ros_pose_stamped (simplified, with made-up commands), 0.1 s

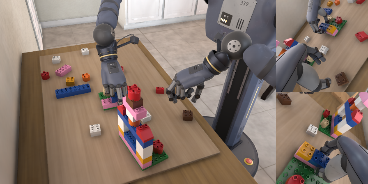R 567 -82 43, 0 1 -100, 29 96 1, 26, tips 14 25 124, 23 66 125, 6 65 125, -10 42 56, -22 42 51. L 440 99 102, 0 0 -100, -76 64 0, 43, tips 15 -18 124, 24 -76 125, 6 -76 125, -10 -40 66, -21 -39 60. Base. Camera 902 474 576, -47 -63 -62, -81 59 1
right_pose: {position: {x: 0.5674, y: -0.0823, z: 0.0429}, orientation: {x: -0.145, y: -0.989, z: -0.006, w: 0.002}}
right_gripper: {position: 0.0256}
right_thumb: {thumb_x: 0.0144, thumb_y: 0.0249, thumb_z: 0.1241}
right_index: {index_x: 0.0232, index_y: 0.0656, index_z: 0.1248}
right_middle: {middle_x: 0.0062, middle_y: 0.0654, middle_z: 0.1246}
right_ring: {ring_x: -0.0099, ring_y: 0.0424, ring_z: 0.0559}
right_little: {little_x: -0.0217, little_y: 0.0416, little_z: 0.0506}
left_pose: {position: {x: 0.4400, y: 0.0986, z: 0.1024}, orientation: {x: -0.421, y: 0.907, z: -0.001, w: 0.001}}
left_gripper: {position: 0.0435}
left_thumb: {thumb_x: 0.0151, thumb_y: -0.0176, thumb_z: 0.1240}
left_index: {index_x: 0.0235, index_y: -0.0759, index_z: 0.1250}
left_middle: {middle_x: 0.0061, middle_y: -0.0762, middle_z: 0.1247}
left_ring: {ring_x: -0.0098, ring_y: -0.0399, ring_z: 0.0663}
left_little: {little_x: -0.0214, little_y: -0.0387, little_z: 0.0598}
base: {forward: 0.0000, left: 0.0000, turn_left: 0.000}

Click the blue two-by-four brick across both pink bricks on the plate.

right_pose: {position: {x: 0.5667, y: -0.0817, z: 0.0430}, orientation: {x: -0.144, y: -0.989, z: -0.006, w: 0.002}}
right_gripper: {position: 0.0264}
right_thumb: {thumb_x: 0.0145, thumb_y: 0.0233, thumb_z: 0.1242}
right_index: {index_x: 0.0232, index_y: 0.0671, index_z: 0.1248}
right_middle: {middle_x: 0.0061, middle_y: 0.0669, middle_z: 0.1247}
right_ring: {ring_x: -0.0100, ring_y: 0.0427, ring_z: 0.0559}
right_little: {little_x: -0.0210, little_y: 0.0407, little_z: 0.0510}
left_pose: {position: {x: 0.4396, y: 0.0986, z: 0.1023}, orientation: {x: -0.421, y: 0.907, z: -0.001, w: 0.001}}
left_gripper: {position: 0.0437}
left_thumb: {thumb_x: 0.0154, thumb_y: -0.0177, thumb_z: 0.1238}
left_index: {index_x: 0.0236, index_y: -0.0764, index_z: 0.1249}
left_middle: {middle_x: 0.0061, middle_y: -0.0761, middle_z: 0.1247}
left_ring: {ring_x: -0.0099, ring_y: -0.0398, ring_z: 0.0662}
left_little: {little_x: -0.0212, little_y: -0.0386, little_z: 0.0599}
